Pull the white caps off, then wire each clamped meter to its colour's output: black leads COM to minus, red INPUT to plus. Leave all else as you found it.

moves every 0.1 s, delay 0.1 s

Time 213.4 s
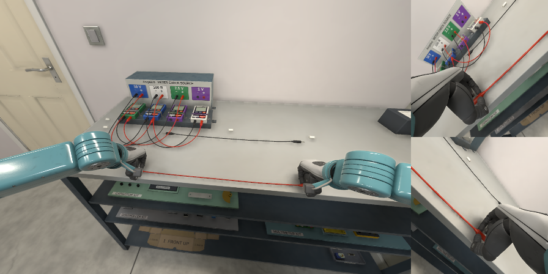C538 R579607327509600500510499599002t517534607i518558608m506544574e629548256 L447606343491600501488500401001t517465606i518442608m506457574e384560282 E506538

Rt502512492i503487492 Lt502489494i503512493
R501501500i502489493m500500497 Lt502487493i503512493m500500497
Rt501513494i502487493m500500497 Lt501487493i501513493m500500497
Rm500500497 Lt502487494m500500497
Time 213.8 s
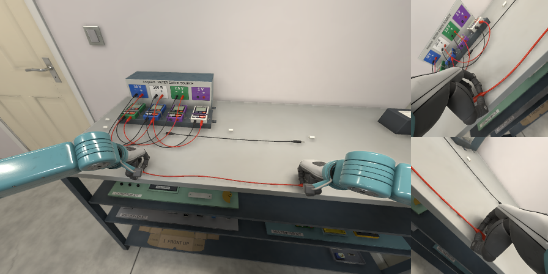C538 R580607327509600500510499599000t518536604i519556606m506544571e629548256 L447607343491600501488500401000t518464605i521444607m506457571e384560282 E506538

Rt501512495i501487493m500500497 L500501500m500500497
Rm500500497 Li502513492m500500497
Lm500500497
Rm500500497
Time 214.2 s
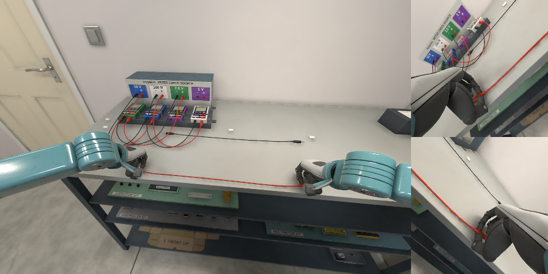C538 R579607327509600500510499599000t517536605i521556607m506544567e629548256 L447606343491600501488500401000t518464605i520444608m506457567e384560282 E506538

R500501500 L500501500m500500497
R499488500m500500497 L501488500
R498470500 L502470500
R497458500500499500500 L504458499500502500500m500499498e501482507
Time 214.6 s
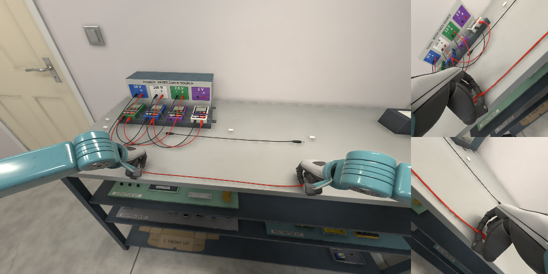C538 R579603327509600500510500599000t517536605i521556608m506544564e629546255 L447603343491600501488500401000t518464605i519444608m506456564e384558282 E506538

R496458499500497500500 L504458497500503500500
R495463496499492501500 L504463495500508500500
R493468493499487501500 L505469491499513500500
R491475489499481501500e505489488 L505475487499520499500
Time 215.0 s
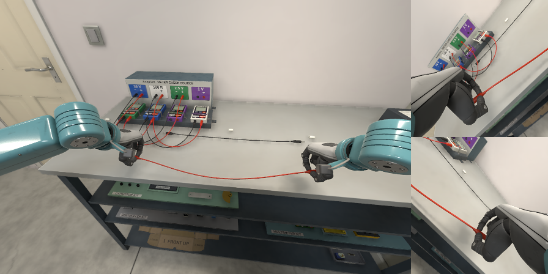C538 R577586325508600500502500600000t517536605i521556608m506544563e630541254 L449586341491600502479500402000t518464605i519444608m506455562e383551283 E506538

R489481487499475501500e506490485 L506481484498525499500
R489485485499471501500e506494484 L506485482498529499500
R489487484498469501500t503512494i501487491m500501499e506499486 L507487481498530499500
R489488483498469502500e504500489 L507487481498531498500
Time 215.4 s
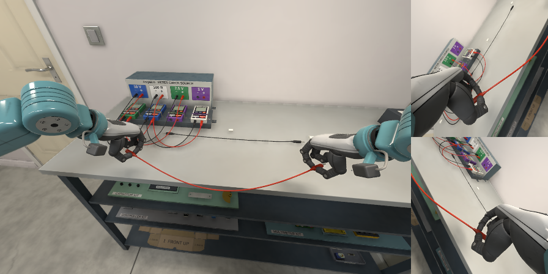C538 R573579320507600501466501594000t517536605i521556608m506544563e632538248 L451579334493600502445498417000t518464605i519444608m506455562e379548278 E506538

R489487484499469502500 L507487481498531498500
R488487483499469501500 L506487481498531499500
R488487483498469501500 L506487480498532499500
R489487484498469502500 L507487480498532499500
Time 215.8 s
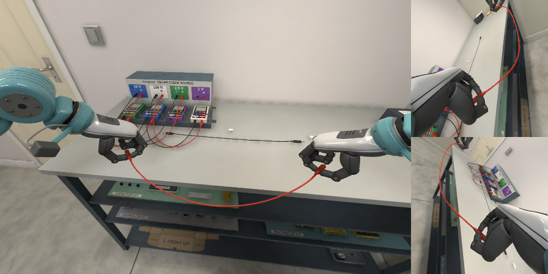C538 R567573313504600502428502569000t519536605i519556607m506545562e633538246 L454573326496600503414498449000t518464605i519444608m506455562e378547277 E506538

R489487484498468502500 L507487481498531498500
R489488484498469501500 L507488481498530499500
R489489485499471501500 L506489482498529499500
R491491488499477501500 L505491486499523499500e508498511
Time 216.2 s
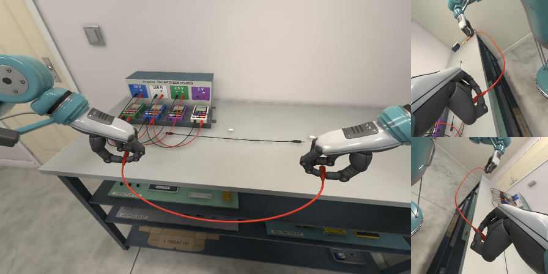C538 R563567306501600501405501531000t519536605i519556607m506545562e631538251 L457567317499600501400499492000t518464605i519444608m506455562e381547281 E506538

R494494492499485501500 L504494491499516499500e505497507
R497497496499492500500 L502497495499508500500e504499505
R499499498
hold
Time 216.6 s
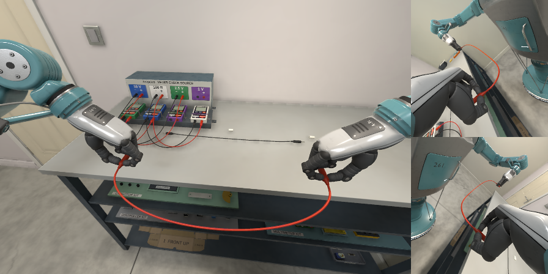C538 R560565303501600500401501511000t519536605i519556607m506545562e630537253 L458565314500600500401500512000t518464605i519444608m506455562e382547283 E506538

L500500500500500500500
hold
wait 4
B501501500
B507503500
